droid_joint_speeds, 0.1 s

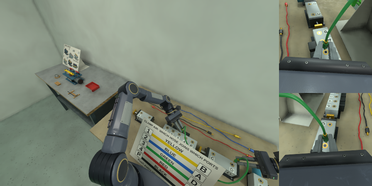R joints 37 63 15 55 12 92 48, 511 -297 116, -22 81 -54, 96 26 0, 16. L joints 20 67 27 74 9 63 64, 509 32 115, -29 -80 -53, -94 34 0, 16. Torso joints 595. Base. Camera 42 48 795, 60 43 -68, 58 -81 0

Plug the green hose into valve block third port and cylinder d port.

[0.04, 0.05, -0.02, 0.01, -0.02, -0.04, -0.06, 1.00, 0.03, 0.11, -0.02, -0.07, 0.01, 0.04, -0.03, 1.00, 0.001, 0.000, 0.000, 0.00]
